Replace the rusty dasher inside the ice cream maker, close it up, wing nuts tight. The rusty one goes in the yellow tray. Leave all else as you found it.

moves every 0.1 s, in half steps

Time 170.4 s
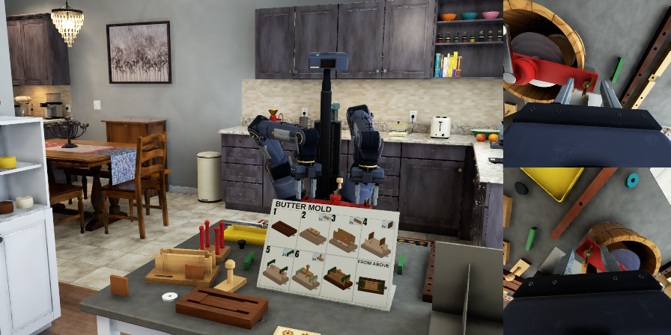C511 R551613685500600500593500537051e509552752 L603613662500600501596500473051e611539738

R500498503500600500500 L500500503499602501500
R501498501500624500500 L500500503500626500500
R501498501500628500500 L500498503500628500500
R500498503501626501500 L499498501500626500500
R500498503501626501500 L500498503499626501500
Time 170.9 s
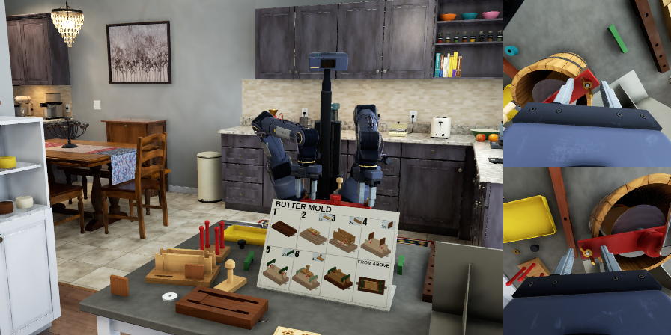C511 R551613685500600500582500442051e514548754 L603613662500600500529500404051e618538737

R499498501500630500500 L501498501499630501500
R499498501500630500500 L501498501500630500500
R500498503500626500500 L499498501500626500500
R500498503500626500500 L499498501500626500500
R500498503500628500500 L500498503500628500500
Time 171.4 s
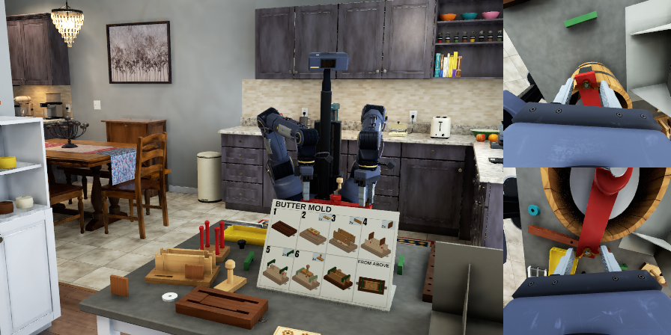C511 R551613685500600500482500402051e520544757 L603613661500600500425500433051e626538735

R500498503501626501500 L500498503500626500500
R501500501501626501500 L500498503500626500500
R501500501500628500500 L500498503500628500500
R500498503500626500500 L500498503500626500500
R499498504500626500500 L500500503500626500500
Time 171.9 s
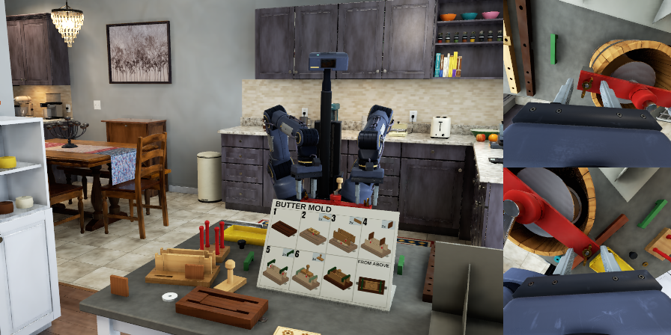C511 R551613685500600500404500473051e526541759 L603613662500600500407500537051e632539733

R499498501500628500500 L500500503500628500500
R499500501500628500500e520496502 L500498503500628500500
R500498503500628500500 L500498503499628501500
R500498503500628500500 L500498503499628501500
R500498503500626500500 L500498503500626500500
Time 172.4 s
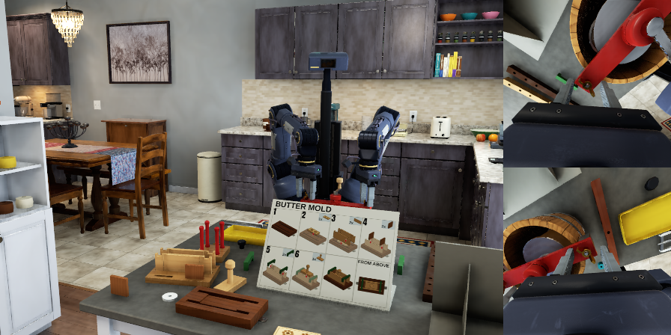C511 R551613685500600500434500575051e532539760 L603613662500600500493500600051e638541731

R499500501500628500500 L499498501500628500500
R500500503500628500500 L499500501500628500500
R500498503500628500500 L500500503500628500500
R500498503500628500500 L500498503499628499500
R499498501500626500500 L500498503499626501500
